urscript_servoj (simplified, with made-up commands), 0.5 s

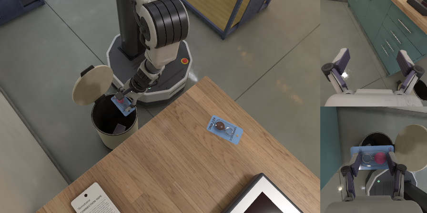R joints 91 18 109 -112 -31 4, 320 -434 666, -22 -43 -87, -97 -2 26, 57. L joints 125 45 118 112 -49 7, 580 316 962, 78 -53 -32, -46 -84 28, 96. Torso joints 679. Camera 710 -659 1593, -27 32 -91, 67 74 6
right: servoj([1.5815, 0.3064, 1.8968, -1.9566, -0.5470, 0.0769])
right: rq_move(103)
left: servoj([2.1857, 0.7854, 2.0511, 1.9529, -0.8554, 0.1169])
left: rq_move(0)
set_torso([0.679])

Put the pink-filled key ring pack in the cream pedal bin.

right: servoj([1.2283, 0.2500, 1.6128, -1.9919, -0.4922, 0.2783])
right: rq_move(109)
left: servoj([2.1848, 0.7846, 2.0504, 1.9522, -0.8568, 0.1179])
